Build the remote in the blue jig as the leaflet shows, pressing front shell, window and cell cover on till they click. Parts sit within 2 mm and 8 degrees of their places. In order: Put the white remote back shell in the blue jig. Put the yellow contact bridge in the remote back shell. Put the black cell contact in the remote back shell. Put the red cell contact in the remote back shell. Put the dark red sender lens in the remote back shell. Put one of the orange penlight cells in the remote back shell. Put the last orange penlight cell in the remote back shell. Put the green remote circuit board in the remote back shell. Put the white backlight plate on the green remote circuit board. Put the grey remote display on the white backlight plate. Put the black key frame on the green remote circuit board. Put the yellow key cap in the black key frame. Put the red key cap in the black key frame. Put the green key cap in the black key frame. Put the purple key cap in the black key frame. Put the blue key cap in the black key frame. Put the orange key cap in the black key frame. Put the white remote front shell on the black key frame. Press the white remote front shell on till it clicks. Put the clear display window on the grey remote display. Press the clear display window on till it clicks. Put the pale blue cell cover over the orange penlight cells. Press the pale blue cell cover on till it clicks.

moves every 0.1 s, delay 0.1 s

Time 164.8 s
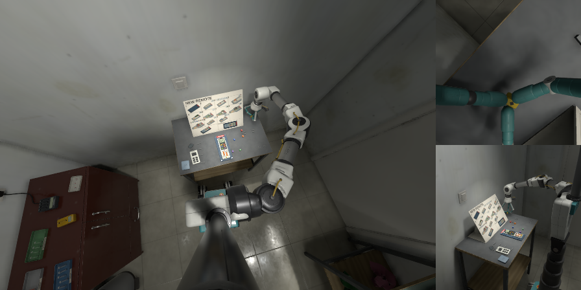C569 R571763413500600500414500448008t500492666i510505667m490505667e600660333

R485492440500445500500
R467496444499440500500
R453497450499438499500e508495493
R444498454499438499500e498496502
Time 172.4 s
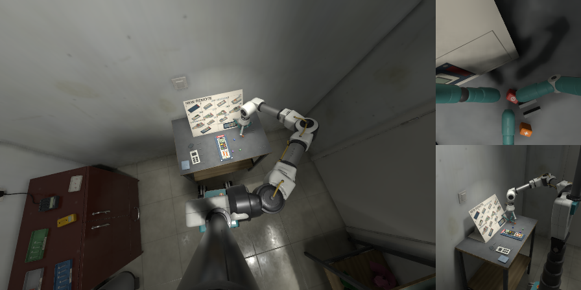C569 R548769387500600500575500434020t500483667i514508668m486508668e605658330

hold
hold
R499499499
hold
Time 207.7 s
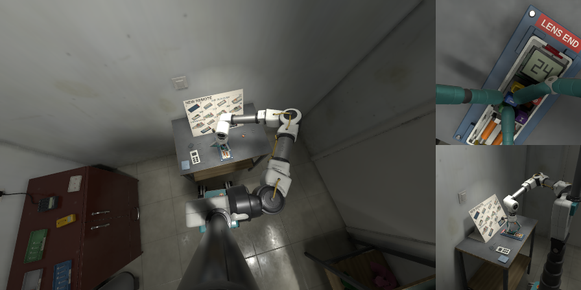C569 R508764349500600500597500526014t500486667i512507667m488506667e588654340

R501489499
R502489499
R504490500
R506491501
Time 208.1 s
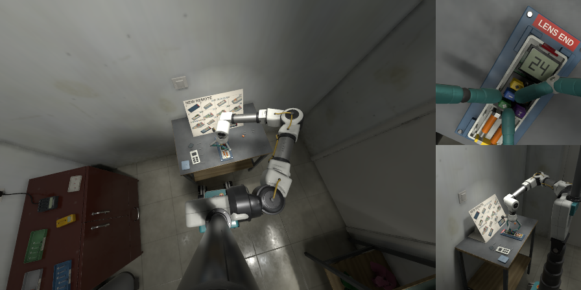C569 R508761349500600500597500526017t500485667i513507667m487507667e589653340

hold
hold
hold
hold
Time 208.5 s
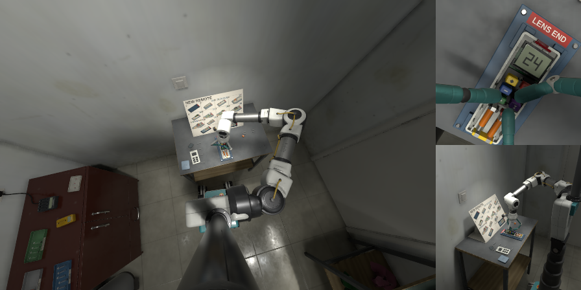C569 R510759349500600500597500526017t500485667i513507667m487507667e591652339

R506497503500504500500t500498500i502501500m498501500e508497496
R515496507500509500500e516495492
R531494516500519500500t500499500m499501500
R545492523500528500500
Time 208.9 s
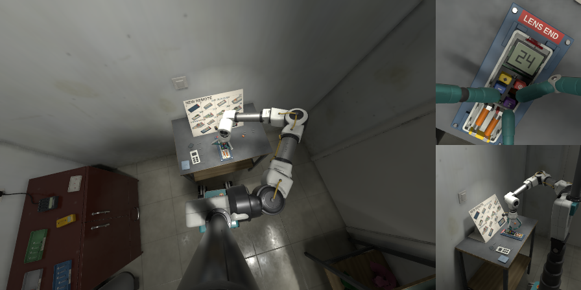C569 R514758352500600500598500518021t500483667i514508667m485508667e594650337

R557490530500535500500
R563489533500539500500
R563489532500538500500
R558489530500536500500e534497472
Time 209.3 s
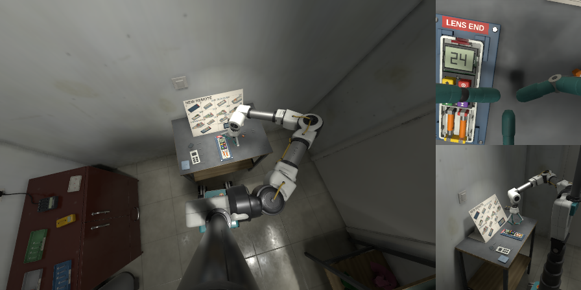C569 R530756361500600500599500483021t500483667i515508667m486509667e605650330

R549491525500530500500
R539492520500525499500
R528494514500518499500
R518495510501512499500
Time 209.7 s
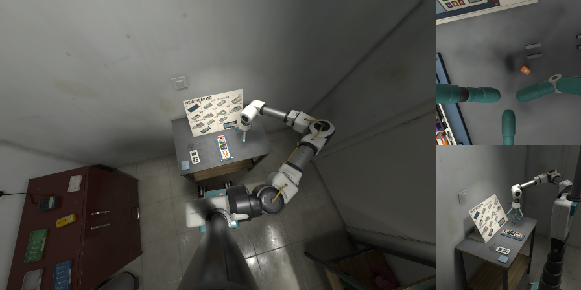C569 R545753369499600499587500452021t500483667i515508667m486509667e614649322

R510497505
hold
R501498500500501500500
hold
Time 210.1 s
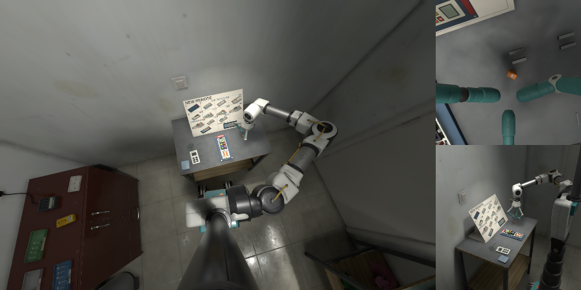C569 R549753371500600500584500445021t500483667i515508667m486509667e616649320

hold
hold
R499509500500499500500
R499519502500498500500
R500532504500497499500
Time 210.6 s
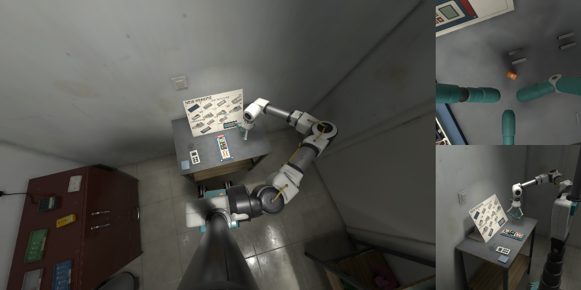C569 R549754371499600500584500445021t500483667i515508667m486509667e615650321

R500538505500497499500
R500536504501497500500
R499529503e492512507
R499520501
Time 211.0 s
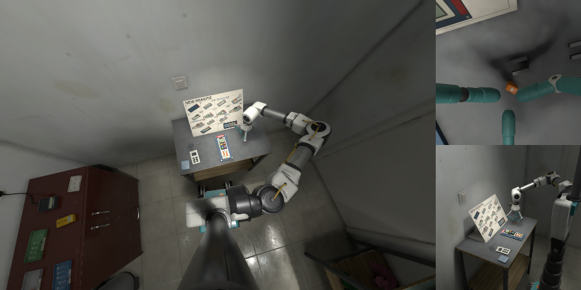C569 R549764372500600499585500448021t500483667i515508667m486509667e613654323

R499513500
R499507499
hold
hold
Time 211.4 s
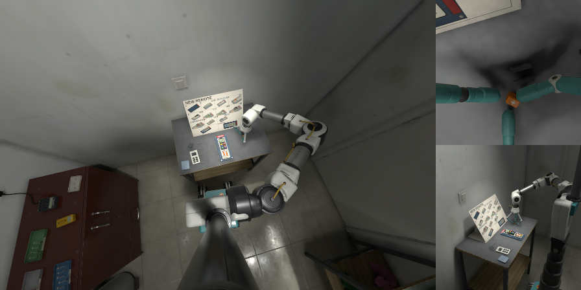C569 R549770373500600500586500448021t500483667i515508667m486509667e612656324

hold
hold
Rt500505500i496498500m504497500
R500499498
Rt500505500i496498500m504498500
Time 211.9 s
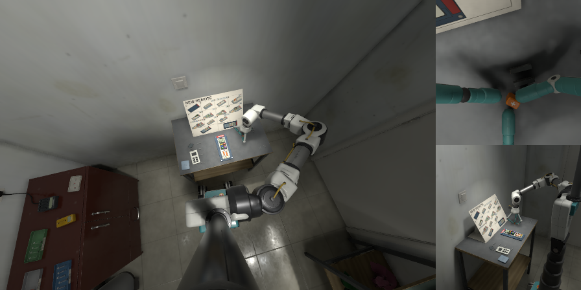C569 R549770373500600500586501448013t500487667i512507667m489506667e612656324

Rt500501500i500499500m501500500
Rt500502499i497498499m503498499
Rt500502499
Rt500502499
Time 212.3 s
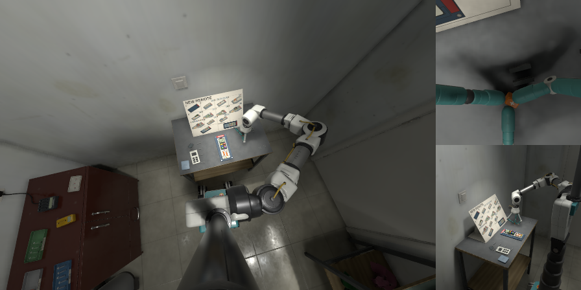C569 R550770373500600500586501448010t500490667i511505667m490505667e612656324

hold
R499497499
R499492499
R499485499
